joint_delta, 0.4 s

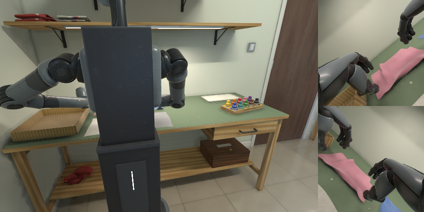R joints 31 22 -63 99 -14 -63 69, 565 67 74, 33 8 -94, 91 23 34, 46, tips 16 15 123, 26 78 125, 6 78 125, -15 78 121. L joints 12 68 -46 115 -5 -38 78, 571 244 74, 34 -5 -94, -93 9 -34, 46, tips 17 -15 124, 26 -78 124, 6 -78 125, -15 -78 121. Torso joints 653. Base. Camera -621 -20 489, 92 -17 -36, -19 -98 -2

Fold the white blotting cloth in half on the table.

R490495489467478529521499t500500500i500500500m500500500r500500500 L487467497464466518504501t500500500i500500500m500501500r500500500 T522 B500500500
